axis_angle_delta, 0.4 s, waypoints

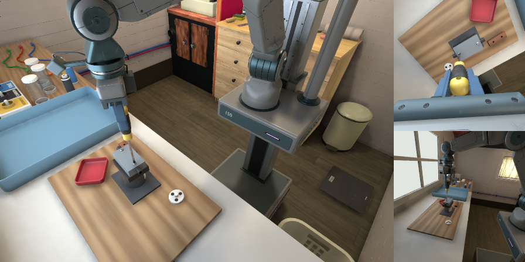R 618 -69 290, 1 0 -100, -50 -87 -1, 29. Camera 793 328 616, -54 -50 -67, -68 74 0

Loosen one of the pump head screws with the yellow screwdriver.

position: 0.0 0.0 0.3; rotation: 0.11 0.30 0.95 0.2; gripper: 2.0
